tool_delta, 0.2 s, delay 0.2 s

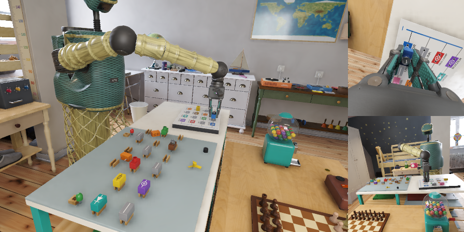R 235 354 1046, 0 100 0, -97 1 25, 22. Base. Camera 441, 2 34 94, 100 -5 0

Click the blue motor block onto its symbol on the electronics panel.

R502500500500500500478 B500500500
